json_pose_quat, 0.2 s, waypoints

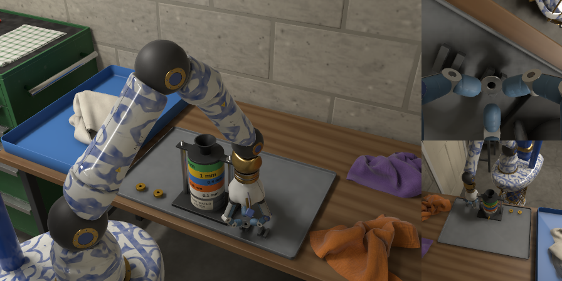R 463 -31 24, 0 0 -100, -40 92 0, 25, tips 0 -20 133, 17 10 132, -18 11 133. Base. Camera -129 -690 912, 49 65 -58, 79 -61 -3
{"arm": {"position": [0.463, -0.031, 0.024], "rotation": [0.001, 0.205, -0.979, 0.000], "gripper": 0.025, "thumb": [0.000, -0.020, 0.133], "index": [0.017, 0.010, 0.132], "middle": [-0.018, 0.011, 0.133]}, "base": [0.000, 0.000, 0.000]}

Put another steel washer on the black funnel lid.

{"arm": {"position": [0.464, -0.032, 0.017], "rotation": [-0.001, 0.205, -0.979, 0.001], "index": [0.017, 0.010, 0.133]}}
